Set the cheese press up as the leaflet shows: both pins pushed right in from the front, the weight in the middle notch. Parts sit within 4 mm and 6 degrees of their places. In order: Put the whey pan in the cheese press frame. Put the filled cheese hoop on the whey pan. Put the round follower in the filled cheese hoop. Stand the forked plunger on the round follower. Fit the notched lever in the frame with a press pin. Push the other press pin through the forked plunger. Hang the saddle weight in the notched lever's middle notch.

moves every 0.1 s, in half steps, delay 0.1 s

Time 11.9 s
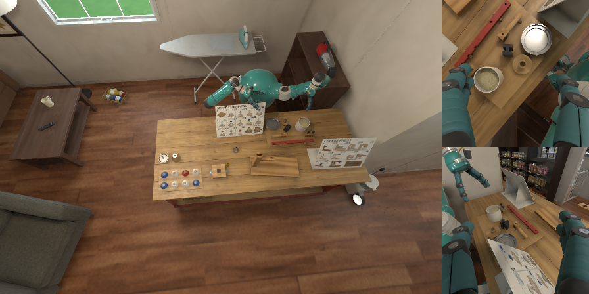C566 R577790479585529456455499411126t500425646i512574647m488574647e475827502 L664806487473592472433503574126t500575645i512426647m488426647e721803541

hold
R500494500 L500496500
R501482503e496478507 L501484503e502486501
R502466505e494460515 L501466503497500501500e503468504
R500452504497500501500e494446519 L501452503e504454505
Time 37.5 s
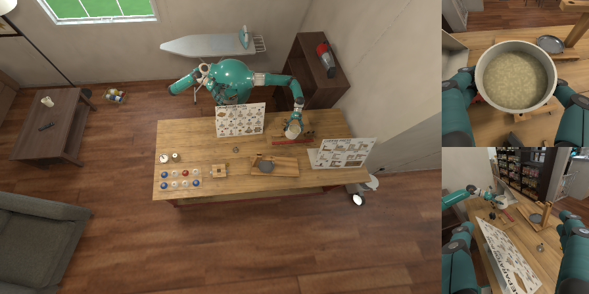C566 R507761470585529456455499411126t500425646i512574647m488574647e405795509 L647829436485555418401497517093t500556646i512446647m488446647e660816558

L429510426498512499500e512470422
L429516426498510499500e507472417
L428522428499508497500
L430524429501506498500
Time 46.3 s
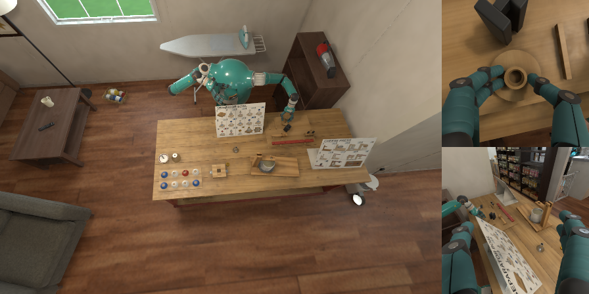C566 R507761471585529456455499411126t500425646i512574647m488574647e405795509 L652865486493593463402499517033t500526646i512475647m488476647e647831579

Lt500499500i500506500m500506500
Lt500498499i500502499m500502499
Lt500493498i500504498m500505498
Lt500487496i500507497m500508497
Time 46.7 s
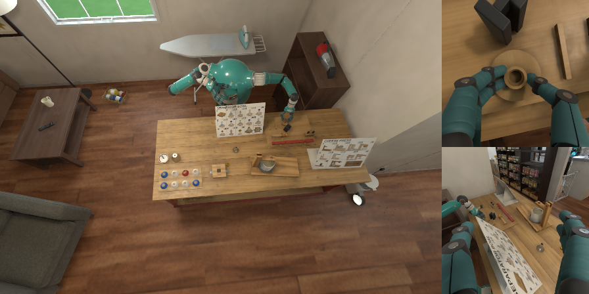C566 R507761470585529456455499411126t500425646i512574647m488574647e405795509 L652865486493593463402499518028t500524646i512479647m488480647e647831579

Lt500484495i500510497m500510497
hold
L500498500m500511497
L500486500
L500472500i500511497m500511496
L500460500
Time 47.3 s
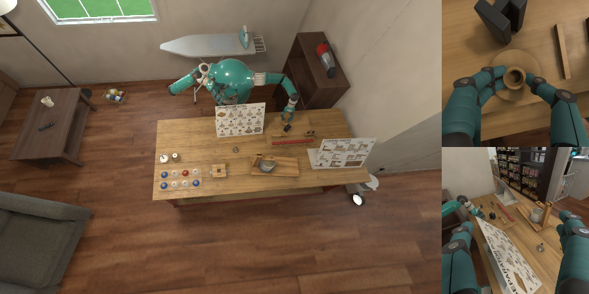C566 R507761470585529456455499411126t500425646i512574647m488574647e405795509 L652864486493593463402499517025t500522646i512479647m488480647e647830579

L500454500
L500458500
L500466500
L500480500
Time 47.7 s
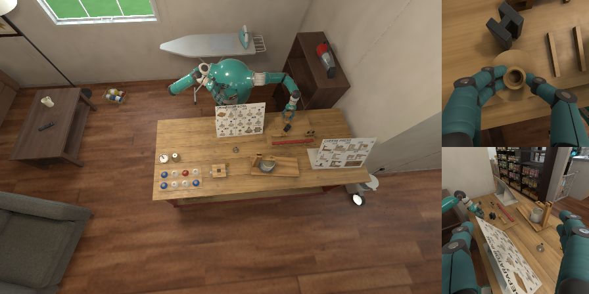C566 R507761471585529456455499411126t500425646i512574647m488574647e405795509 L652856486493593463402499517025t500522646i512480647m488480647e650826578

hold
hold
hold
L504482481
L510462462499502502500
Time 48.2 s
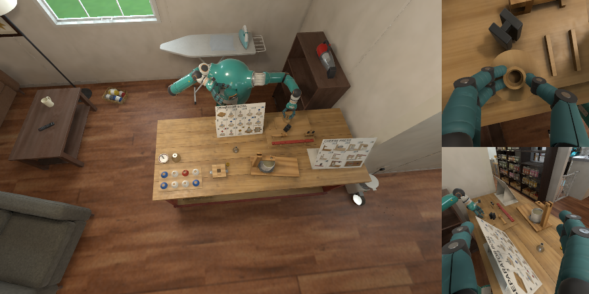C566 R507761470585529456455499411126t500425646i512574647m488574647e405795509 L652853486493593463402499517025t500522646i512480647m488480647e651825577

L515448440498508503500
L518442423496512503500
L514444409496520503500
L512454401495528502500
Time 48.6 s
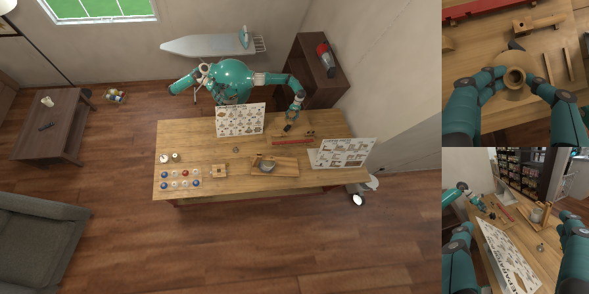C566 R507761471585529456455499411126t500425646i512574647m488574647e405795509 L655842474489592463403498523025t500522646i512480647m488480647e658818564

L504472395494534499500
L496488392494538499500
L485504391494542499500
L474514391495542497500
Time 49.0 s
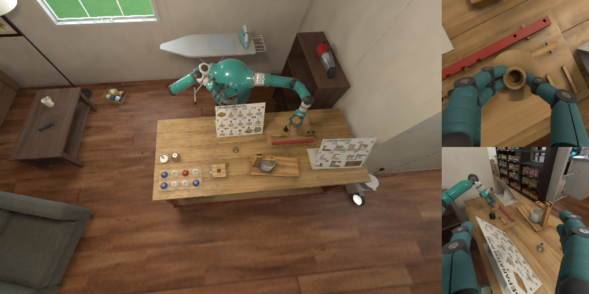C566 R507761470585529456455499411126t500425646i512574647m488574647e405795509 L656836455481591463409498542025t500522646i512480647m488480647e662810543

L464520397496538495500
L457520405496534495500
L455518420497526496500
L456514432497518496500
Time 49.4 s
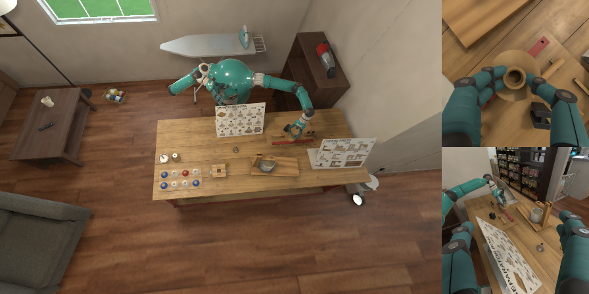C566 R507761470585529456455499411126t500425646i512574647m488574647e405795509 L648839430471591469428501569025t500522646i512480647m488480647e660800521

L456512439498514499500
L457510442500510500500
L453506441501508498500e473530434
L442502436501506498500e464542425
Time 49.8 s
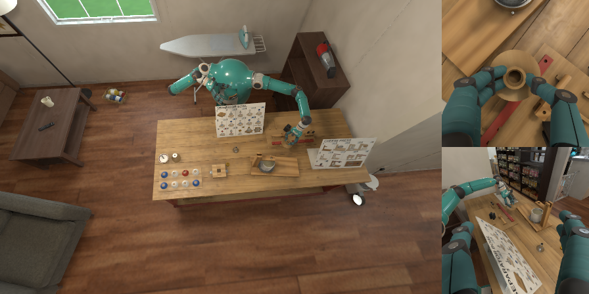C566 R507761471585529456455499411126t500425646i512574647m488574647e405795509 L640842418469591472436502577025t500522646i512480647m488480647e655796507

L432498430501504498500e455538417
L426488424502500497500
L421486424504496497500
L417478426504492497500
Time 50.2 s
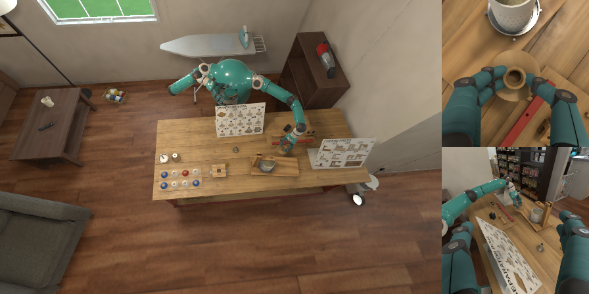C566 R507761470585529456455499411126t500425646i512574647m488574647e405795509 L625842402470592475439502579025t500522646i512480647m488480647e645804489

L422476434504490497500
L438478447501490498500
L456484464501492498500
L478490481
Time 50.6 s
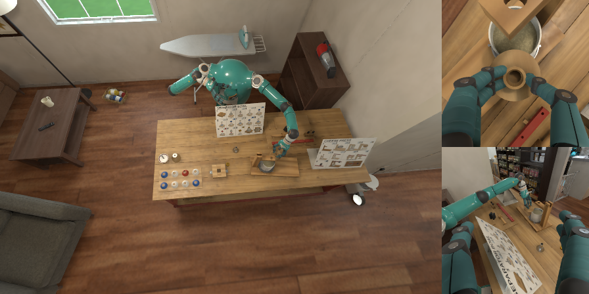C566 R507761470585529456455499411126t500425646i512574647m488574647e405795509 L609837388473593476434500575025t500522646i512480647m488480647e631803473

L494496494
hold
hold
L486502488
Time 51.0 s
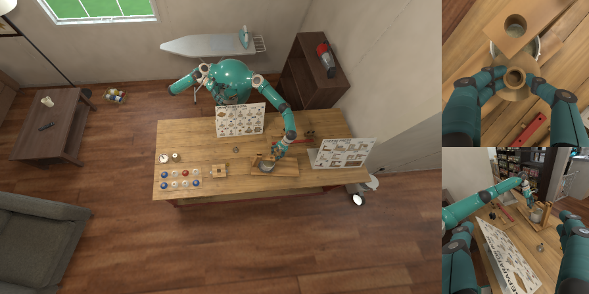C566 R507761470585529456455499411126t500425646i512574647m488574647e405795509 L606836385474593476433500574025t500522646i512480647m488480647e628802471

L472504473
L462506465
L465504464
L471506470
